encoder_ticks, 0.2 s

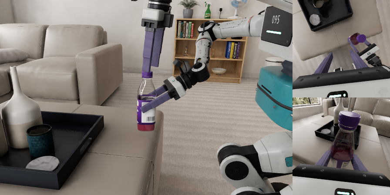R joints 82 48 -120 124 -6 -59 -76, 527 -133 566, 83 24 -50, 28 -96 0, 68. L joints 109 8 -91 80 102 -91 -120, 483 -23 749, 12 -3 -99, -20 -98 1, 72. Torso joints 50. Camera 391 663 888, 14 -93 -34, -99 -16 1
2977,2593,684,3462,1981,1373,1180,68,3283,2138,1016,2953,3207,1010,688,72,50

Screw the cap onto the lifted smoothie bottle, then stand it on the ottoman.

2986,2630,687,3425,1989,1394,1192,63,3286,2226,1017,3017,3210,999,665,102,50
